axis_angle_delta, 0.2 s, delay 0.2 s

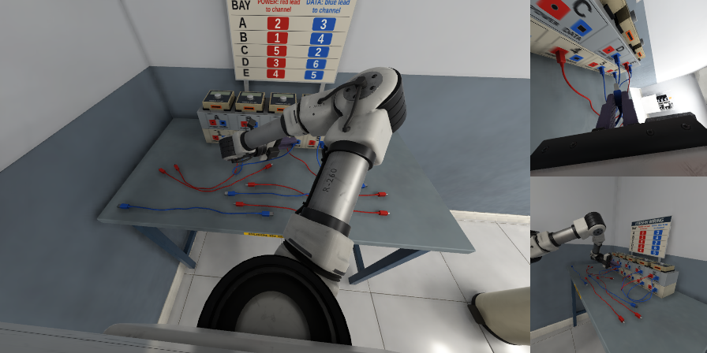R 752 -44 140, 50 -83 -24, -6 -31 95, 12. Base. Head 5 50. Camera 247 7 543, 64 6 -76, 9 -100 0

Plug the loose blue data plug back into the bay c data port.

position: 3.0 2.3 -1.0; rotation: -0.85 0.12 0.52 16.6; gripper: 0.0
